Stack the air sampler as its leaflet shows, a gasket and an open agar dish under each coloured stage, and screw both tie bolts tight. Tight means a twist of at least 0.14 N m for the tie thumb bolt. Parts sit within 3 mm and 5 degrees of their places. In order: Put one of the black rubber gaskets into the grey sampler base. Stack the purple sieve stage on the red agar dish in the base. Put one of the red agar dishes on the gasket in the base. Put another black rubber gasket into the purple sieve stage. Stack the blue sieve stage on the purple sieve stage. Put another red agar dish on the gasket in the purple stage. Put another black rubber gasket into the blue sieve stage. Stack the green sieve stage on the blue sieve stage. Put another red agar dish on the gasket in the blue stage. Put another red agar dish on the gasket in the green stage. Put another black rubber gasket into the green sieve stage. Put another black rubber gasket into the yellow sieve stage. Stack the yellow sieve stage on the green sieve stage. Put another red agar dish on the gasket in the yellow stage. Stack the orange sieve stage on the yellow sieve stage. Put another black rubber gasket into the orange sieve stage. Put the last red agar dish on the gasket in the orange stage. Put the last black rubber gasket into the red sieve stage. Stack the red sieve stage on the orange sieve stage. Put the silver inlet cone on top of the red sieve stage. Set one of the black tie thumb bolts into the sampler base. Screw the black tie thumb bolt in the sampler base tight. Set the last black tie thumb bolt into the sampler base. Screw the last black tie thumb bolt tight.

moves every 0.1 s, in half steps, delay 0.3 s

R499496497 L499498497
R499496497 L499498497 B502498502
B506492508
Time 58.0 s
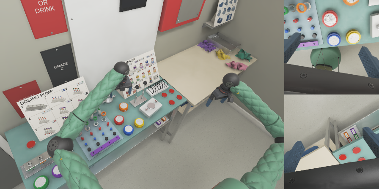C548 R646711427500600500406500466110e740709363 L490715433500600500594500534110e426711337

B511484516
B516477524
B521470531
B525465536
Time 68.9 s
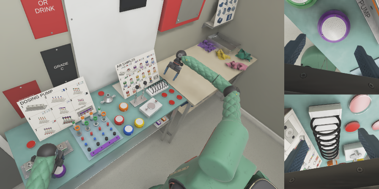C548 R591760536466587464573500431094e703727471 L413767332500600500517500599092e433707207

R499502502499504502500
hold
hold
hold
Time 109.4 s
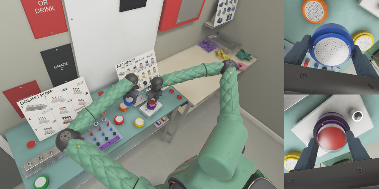C548 R552765464500600500590500543053e673676481 L506748448500600500588500453075e436705344

hold
hold
hold
hold
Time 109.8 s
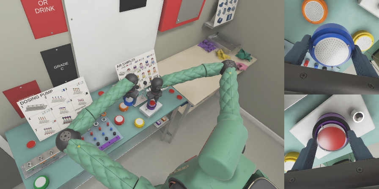C548 R552767464500600500590500543067e672677481 L506748448500600500588500453075e436705344

hold
hold
R500496496
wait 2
R499484497
R501468498500504500500
R504446505496512498500
R508430511495518497527e505478494
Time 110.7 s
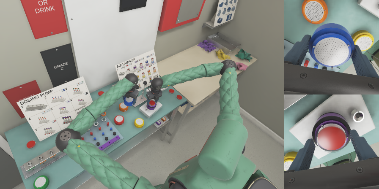C548 R552767464500600500590500543067e673677481 L506748448500600500588500453075e436705344

R511416522492526498500e514476491
R517414532488530496500e518482491
R523422542488532496500
R526432550488534496500
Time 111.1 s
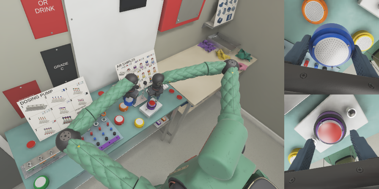C548 R553759465501600498593500537067e675673480 L506748449500600500588500453075e436705344

R527446557488532498500
R528458562489532499500 L502496496
R531470566489532499500e518508496 L512496499
R531480566488534501500e515508497 L526496502
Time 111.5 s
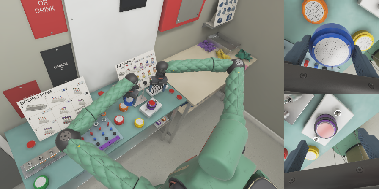C548 R558740475501599488599500512094e683670477 L506748448500600500588500453075e436705344

R531488566490532502500 L541494503
R530492568490532502500 L552494504
R530500568489532503500 L562496507
R528508567488532505500 L569498511
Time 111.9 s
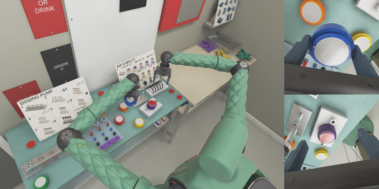C548 R564733490497598479599500486094e690672475 L509748449500600500588500453075e437705346

R528516564488532505500 L572500513e540506553
R525524560486530506500 L571504515e544506554
R521532554486530509500 L570506516e545506553
R521544551486530510500 L569508518
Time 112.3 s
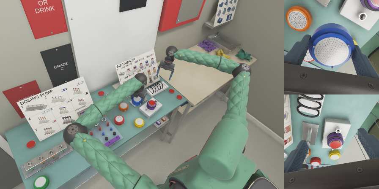C548 R571734506488595472592500462094e696676474 L522748452500600500588500453075e443705354

R517552545487530511500e500526504 L568510522
R514562539487530511500 L561518525
R509566530489528512500 L551520524
R506568523489524512500 L541520521
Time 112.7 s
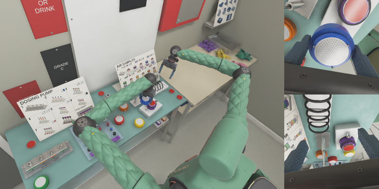C548 R576742520475590465581500441094e699682473 L538750456500600500588500453075e452705364

R504554513493520510500 L527516517
R502536505495514506500 L517510511
R500516500 L507502504
hold
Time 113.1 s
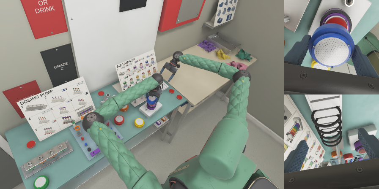C548 R579757528460584463567500426094e702689473 L550755462500600500588500453075e460708373

R500496496502500501500
hold
hold
L501496498
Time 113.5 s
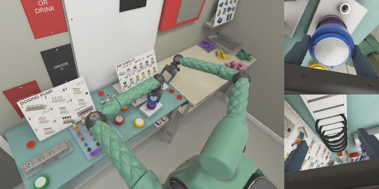C548 R579763529455582464562500422094e703692473 L552757464500600500588500453075e462709375

hold
R496506495 L499506497
R491526491 L499524497500502500500
R487546486 L499536497e511524508
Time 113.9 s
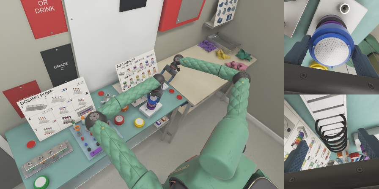C548 R579763529455582464562500422094e704692473 L552757464500600500588500453075e462709375

R483556485 L501532498e510516507
R483548485e467512516 L501526498500502500500
R489528487 L499518497
R493510492500500500478 L500510496
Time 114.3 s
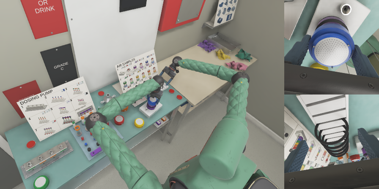C548 R578767528455582464562500422094e702693474 L552761464500600500588500453075e463712375

R499504493
L499498497500500500514
R499496497 L499498497500500500513
hold
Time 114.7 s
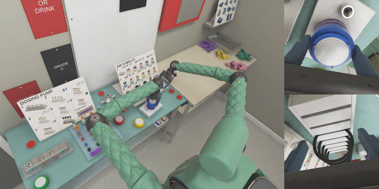C548 R574777526455582464563500422094e699695475 L552768464500600500588500452075e463714375

hold
hold
hold
hold
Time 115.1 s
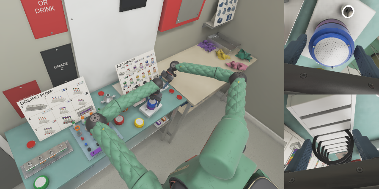C548 R574777525455582464563500422075e699695475 L552768464500600500588500452089e463714375

hold
R499486497 L501484498
R501476498 L499466497
R504462497504500497500 L497440494
R506450497505498496500 L493422487500498500504
R510438498508496489500 L479410475
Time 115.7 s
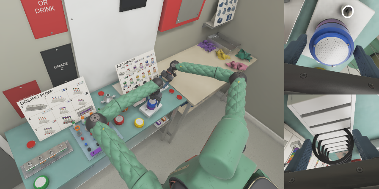C548 R574776526455582464562500422075e699695475 L552766464500600500588500452088e463714375

R514428498514494482500 L461410462
R513426496517492480500e483458502 L445428446e459470458
R513428493518492478500 L432448435e447480445
R508430489518492478500 L424468429e443492436
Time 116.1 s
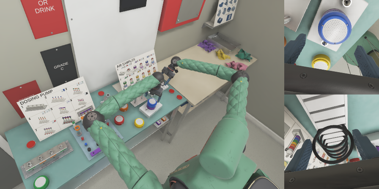C548 R576765526461586468564500423075e701691474 L548749461500600500588500453092e460706373

R506436480517490480500 L425486427
R504440475519490481500 L422496425500498500500
R498446470519492481500 L422504425
R493452462519492481500 L421508423
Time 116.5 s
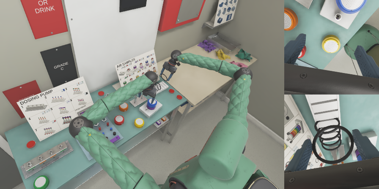C548 R578752525475594477568500427075e701683473 L535740449500600500588500453092e447700359

R486456457519492481500 L421508423e449514412
R485464456519492481500 L422508425498498499500e455510413
R483472455519492481500 L422508425e460510412
R482480452521492482500 L422508425
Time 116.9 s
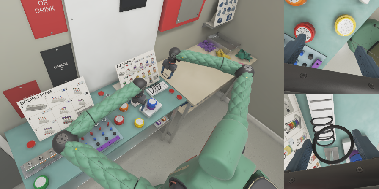C548 R578739517492599492573501432075e699676472 L516741430500600501588500453092e434703340

R480482451520492483500 L423506426
R479484450520492483500e451462508 L423508426
R477488449520492483500e443460509 L420508424499498502500
R477490449523492483500e439462509 L421506423
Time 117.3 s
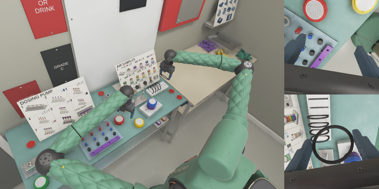C548 R574734508506600508577500437075e694668472 L498743414500600500589500454092e424704317

R476494451522492484500e437464508 L423506424
R476496451522492484500 L422508425500498500500
R477500449522492484500 L420508424
R477504449522492484500 L423508426
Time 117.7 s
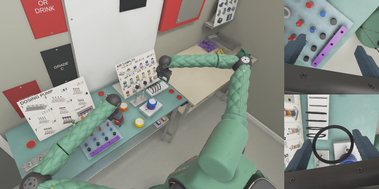C548 R569732497517595525581500442075e685660473 L481745398500600500589500455092e418706293

R475506449522492484500 L422508425e504502398
R474510450521492486500 L423506426500498500500e507498400
R476518451523492487500 L423506426e512500404
R480528451524492485500 L424510424
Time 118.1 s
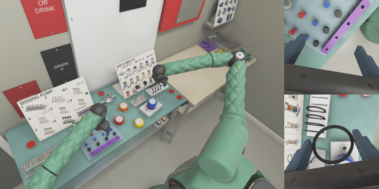C548 R564733488525588540584500446075e673652473 L465747383500600500590500456092e416708268

R478526452523492487500 L423504426
R480540456523492487500 L422508425
R483544459524492488500e392502495 L423506428499498502500
R486546466521492491500e397508494 L423506426e524498429
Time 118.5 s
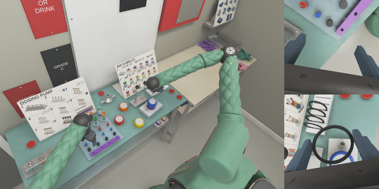C548 R558737477531577556587500451075e655645474 L448749367500600500590500456092e419707245

R490542472517494493500 L425506427e525494430
R494534481512496495500 L425504427500498500500e526494437
R499526488506498497500 L427508428e525498443
L425510427
